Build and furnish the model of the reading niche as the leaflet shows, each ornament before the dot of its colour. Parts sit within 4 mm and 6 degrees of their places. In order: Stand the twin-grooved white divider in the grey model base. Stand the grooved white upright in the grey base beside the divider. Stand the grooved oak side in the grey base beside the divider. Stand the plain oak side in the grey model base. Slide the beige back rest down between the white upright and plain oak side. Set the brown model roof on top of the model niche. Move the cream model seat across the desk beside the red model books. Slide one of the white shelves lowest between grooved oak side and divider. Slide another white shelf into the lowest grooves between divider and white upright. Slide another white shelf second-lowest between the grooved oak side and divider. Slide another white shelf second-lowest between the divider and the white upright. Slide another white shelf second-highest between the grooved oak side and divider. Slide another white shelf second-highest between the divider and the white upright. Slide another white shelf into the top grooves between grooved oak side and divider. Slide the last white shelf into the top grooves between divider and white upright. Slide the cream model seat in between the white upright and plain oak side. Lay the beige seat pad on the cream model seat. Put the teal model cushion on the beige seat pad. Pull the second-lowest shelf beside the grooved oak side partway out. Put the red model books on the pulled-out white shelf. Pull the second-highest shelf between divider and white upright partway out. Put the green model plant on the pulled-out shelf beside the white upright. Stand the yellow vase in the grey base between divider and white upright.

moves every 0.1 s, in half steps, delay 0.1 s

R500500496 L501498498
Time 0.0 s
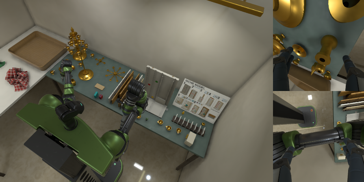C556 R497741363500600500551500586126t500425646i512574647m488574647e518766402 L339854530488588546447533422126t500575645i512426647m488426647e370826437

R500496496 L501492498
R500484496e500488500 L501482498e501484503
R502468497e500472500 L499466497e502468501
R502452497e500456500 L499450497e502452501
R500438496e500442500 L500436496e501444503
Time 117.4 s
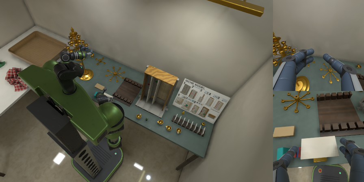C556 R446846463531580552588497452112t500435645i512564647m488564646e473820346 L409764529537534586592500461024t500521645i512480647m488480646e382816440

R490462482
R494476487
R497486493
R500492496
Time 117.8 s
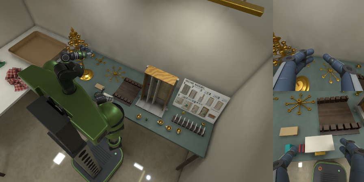C556 R444840460531580552588497452112t500435645i512564647m488564646e473820346 L409764529537534586592500461024t500521645i512480647m488480646e382816440

hold
hold
hold
Rt500510500i500492499m500491500 Lt500505500i500495500m500495500
Rt500513500i500489499m500487500
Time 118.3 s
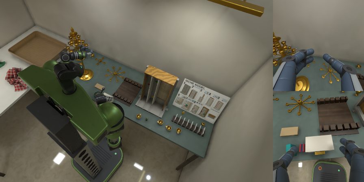C556 R444840460531580552588497452109t500436645i512563647m488563646e473820346 L409764529537534586592500461025t500521645i512479647m488479646e382816440

R499498497t500513500i500489500m500487500
Rt500513500i500487500m500488500
Rt500513500i500487500m500487500
Rt500513500i500488500m500488500
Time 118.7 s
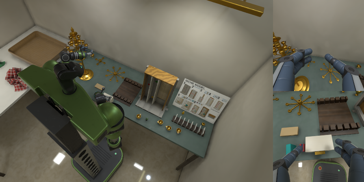C556 R444839460531580552588497452077t500453645i512547646m488547646e473820346 L409764529537534586592500461033t500526645i512475647m488475646e382816440

Rt500513500i500488500m500488500
Rt500512500i500488500m500488500
Rt500512500i500488500m500488500
Rt500512500i500488500m500488500
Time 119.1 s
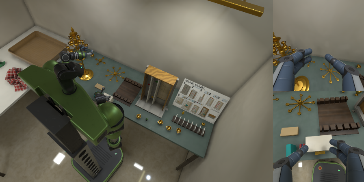C556 R444839460531580552588497452048t500468645i512534646m488533646e473820346 L409764529537534586592500461033t500526645i512475647m488475646e382816440

Rt500512500i500488500m500488500
Rt500512500i500488500m500488500
Rt500510500i500488500m500488500
Rt500505500i500494500m500495500
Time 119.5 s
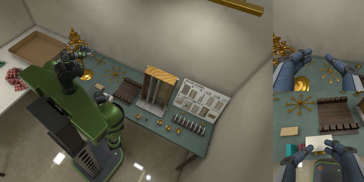C556 R444839460531580552588497452021t500482645i512520647m488519647e473820346 L409764529537534586592500461033t500526645i512475647m488475646e382816440

Rt500503500i500495500m500495500
Ri500499500m500499500
Rt500505498i500496499m500496499
Rt500501500i500499500m500499500
R510498492t500504499i500496499m500496499
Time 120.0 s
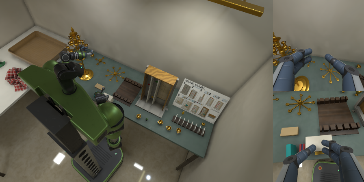C556 R444839460531580552588497452012t500486645i512516646m488515646e473820346 L409764529537534586592500461033t500526645i512475647m488475646e382816440

R527498484503502499500t500499501i500499500m500499500
R552496469506504499500t500498501m500500501
R578496454508506498500m500501501
R599496444511506497500
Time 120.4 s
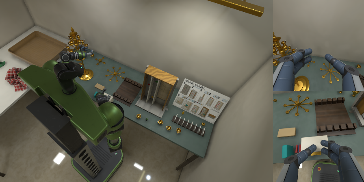C556 R451839457532579553587498450012t500485645i512514646m488514647e475819340 L409764529537534586592500461033t500526645i512475647m488475646e382816440

R610498437513508494500
R615502433513508491500
R615508433514510490500
R615512430512512489500
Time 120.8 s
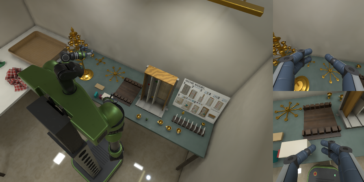C556 R467839448536574556585499447012t500485646i512514646m488514647e477818327 L409764529537534586592500461033t500526645i512475647m488475646e382816440

R615516430512512489500
R613518429510512487500
R613520429510514487500
R611522428510514487500
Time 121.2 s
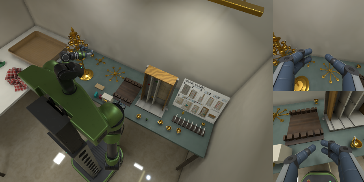C556 R489842436545568559581497441012t500485646i512514646m488514647e470812307 L409764529537534586592500461033t500526645i512475647m488475646e382816440

R611522428508514486500
R607522430508514486500
R603520433508514486500
R589518440508514486500
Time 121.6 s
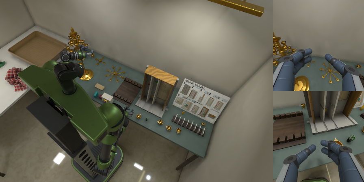C556 R507846425553561558576495435012t500485646i512514646m488514647e454808303 L409764529537534586592500461033t500526645i512475647m488475646e382816440

R573512451507512488500
R551510464505508492500
R531504477
R517502487502502497500
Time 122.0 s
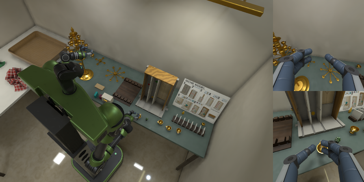C556 R516847418559557557572494431012t500485646i512514646m488514647e445806306 L409764529537534586592500461033t500526645i512475647m488475646e382816440

R509500494
hold
R502500497
hold
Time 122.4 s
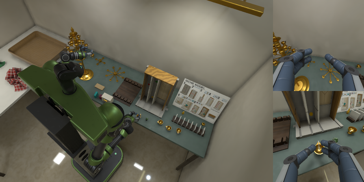C556 R518848417560556557572493431012t500485646i512514646m488514647e442806307 L409764529537534586592500461033t500526645i512475647m488475646e382816440

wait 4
L502498497
hold
hold
hold
B500499501
B497494507
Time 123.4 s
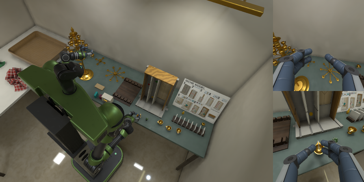C556 R518848417560556557572493431012t500485646i512514646m488514647e442806307 L409764529537534586592500461033t500526645i512475647m488475646e382816440

B491485519
B484474534
B479463547
B475454557
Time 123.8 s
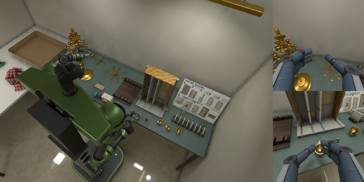C556 R517848417557556560575493435012t500485646i512514646m488514647e447806303 L403765523532535588594500466033t500526645i512475647m488475646e380816431

B472448564
B470444569
B469443572
B470444571
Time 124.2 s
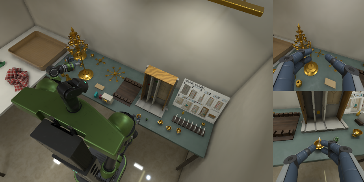C556 R516848411543556571587493452012t500485646i512514646m488514647e475806283 L382764490513534593599500486033t500526645i512475647m488475646e379816392

B472447567
B475452560
B478460550
B483470538
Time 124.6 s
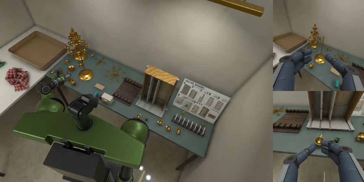C556 R516847406529555578595493470012t500485646i512514646m488514647e499806274 L369763458495534594600500505033t500526645i512475647m488475646e384816364

B489481525
B495492512
hold
hold
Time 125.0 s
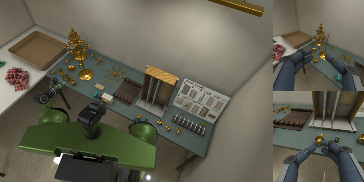C556 R517848405524556580597494476012t500485646i512514646m488514647e505806272 L367763447489534593599501512033t500526645i512475647m488475646e387816357

hold
hold
hold
hold
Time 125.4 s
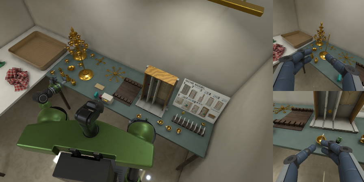C556 R516848406524556579597493476012t500485646i512514646m488514647e505806272 L366764448489535593599500512033t500526645i512475647m488475646e386816357

hold
hold
R511498516498502499500
R525496535498506496500
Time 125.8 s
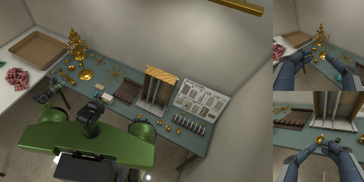C556 R516848405524556580597493476012t500485646i512514646m488514647e505806273 L366764448489534593599500512033t500526645i512475647m488475646e386816357

R548496563494510494500
R568496580494514491500
R589498584495516490500
R607502574496516491500
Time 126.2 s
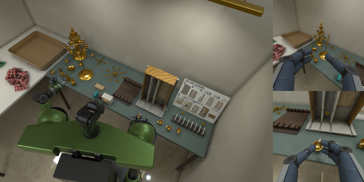C556 R522847414529557577595490472012t500485646i512514646m488514647e505811281 L366764448489534593599500512033t500526645i512475647m488475646e386816357

R621504552501512491500
R630504530506510494500
R635502507512508496500
R638498494515508498500
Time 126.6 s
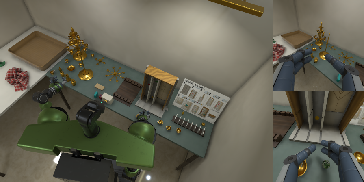C556 R543848425538555575592485464012t500485646i512514646m488514647e503817299 L366764448489535593599500512033t500526645i512475647m488475646e386816357

R638498483517508499500
R636498474517508499500
R634504463519508500500
R630508454522508499500
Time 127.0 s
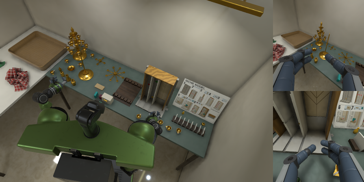C556 R566848422541547578591489459012t500485646i512514646m488514647e502818308 L366764448489534593599500512033t500526645i512475647m488475646e386816357

R624516441523508498500
R618522432524508496500
R609526427524508496500
R598530429523508498500
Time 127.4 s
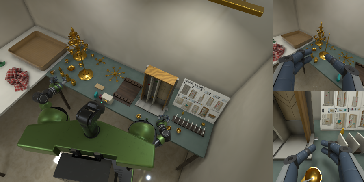C556 R587851413544537582589494455012t500485646i512514646m488514647e505819316 L366764448489534593599500512033t500526645i512475647m488475646e386816357

R583530443520508498500
R565528460515506498500
R543520477
R524510489
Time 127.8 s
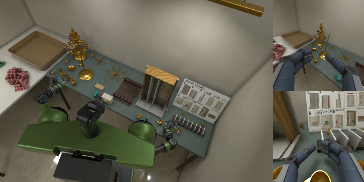C556 R600855405547527584587498452012t500485646i512514646m488514647e512820319 L366764448489534593599500512033t500526645i512475647m488475646e386816357

R510506495
R505502496500502500500
hold
R501500498
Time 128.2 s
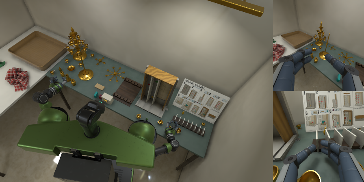C556 R602856404548526584587498451012t500485646i512514646m488514647e513820320 L366764448489534593599500512033t500526645i512475647m488475646e386816357

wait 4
R498498499
hold
hold
hold
R505502510502500501500
R511504524
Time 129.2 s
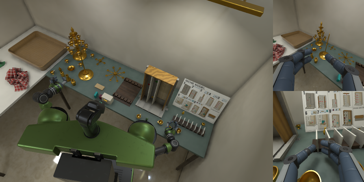C556 R602856404548526584587498450012t500485646i512514646m488514647e513820320 L366764448489534593599500512033t500526645i512475647m488475646e386816357

R516506531503500502500
R516506531
R513506525
R509502515
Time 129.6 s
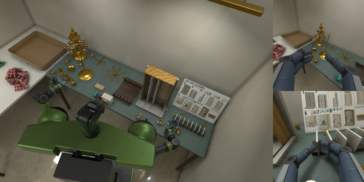C556 R605857409548525584587500450012t500485646i512514646m488514647e517820322 L366764448489534593599500512033t500526645i512475647m488475646e386816357

hold
R503498502
hold
R500500500
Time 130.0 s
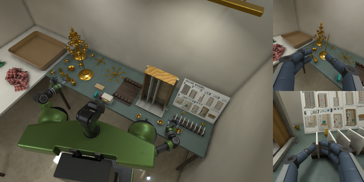C556 R605858411548525584587500450012t500485646i512514646m488514647e518819322 L366764448489534593599500512033t500526645i512475647m488475646e386816357

hold
hold
hold
Rt500504500i500498501m500496500
Rt500505500i500496501m500494500
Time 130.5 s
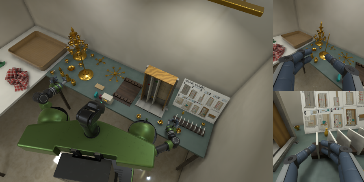C556 R605858411548525584587500450012t500485646i512514646m488514647e518819322 L366764448489534593599500512033t500526645i512475647m488475646e386816357

Rt500505500
Rt500505500i500494500m500494500
Rt500505500i500494500m500494500
Rt500500499i500496499m500498499
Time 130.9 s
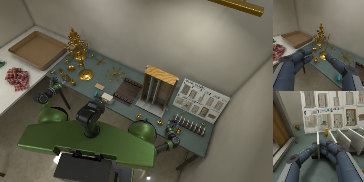C556 R605858411548525584587500450002t500490646i512510648m488508648e518819322 L366764448489534593599500512033t500526645i512475647m488475646e386816357

Rt500508496i500494497m500493497
Rt500517491i500488494m500487493
R499496497t500524486i500483491m500482490
R497480493t500523487
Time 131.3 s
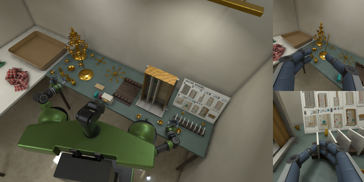C556 R605858411548525584587500450000t500491645i512508647m488507647e518819322 L366764448489534593599500512033t500526645i512475647m488475646e386816357

R493460489498498499500t500522488m500482491
R478444486488498493500
R460440489475500484500
R437450506459502475500
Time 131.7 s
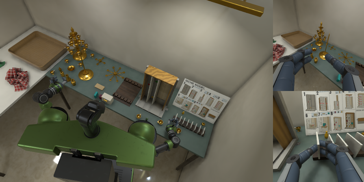C556 R603851409548529583587494451000t500492644i512508646m488507646e513820320 L366764448489534593599500512033t500526645i512475647m488475646e386816357

R420464523449502465500
R402474528441502458500
R389476527440502456500
R377472520445502452500
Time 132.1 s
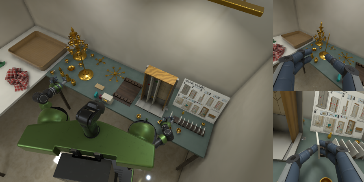C556 R590847413555541573583466456000t500492644i512508646m488507646e505819315 L366764448489534593599500512033t500526645i512475647m488475646e386816357

R369468517454500450500
R367468520465496447500
R368470533475492446500
R372478550484488443500
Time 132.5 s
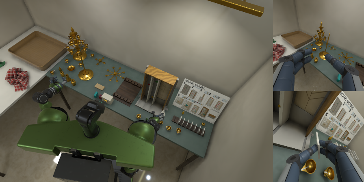C556 R566842417569539561566431471000t500492644i512508646m488507646e504817299 L366764448489534593599500512033t500526645i512475647m488475646e386816357

R377488565489484441500
R380500576492482438500
R380510578491482435500
R380516578489482434500
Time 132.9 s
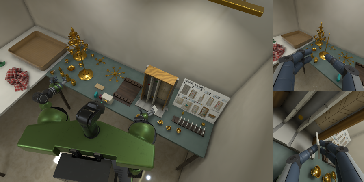C556 R546841428573518566540411480000t500492644i512508646m488507646e513818302 L366764448489535593599500512033t500526645i512475647m488475646e386816357

R380522576486484432500
R391522573486486435500
R404520570485488441500
R437514562490492456500
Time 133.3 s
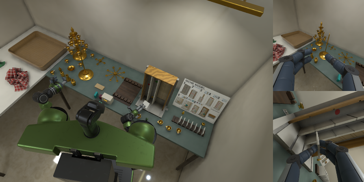C556 R530844439571499570510401489000t500492644i512508646m488507646e515819313 L366764448489535593599500512033t500526645i512475647m488475646e386816357

R470508552494496472500
R492504535
R503500521498498496500
hold
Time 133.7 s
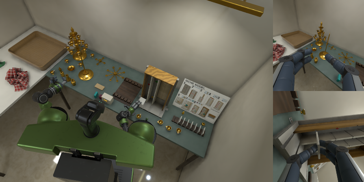C556 R524845448568490572494400492000t500492644i512508646m488507647e512819325 L366764448489535593599500512033t500526645i512475647m488475646e386816357

R505500503
hold
R503500499
hold
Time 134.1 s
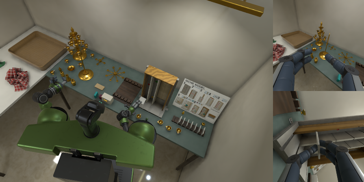C556 R524845449568491573494400493000t500492644i512508646m488507647e511819326 L366764448489534593599500512033t500526645i512475647m488475646e386816357

hold
Rt500520489i500483491
hold
R502498497
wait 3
R506500501499502497500
R510498506496502495500
R513498510
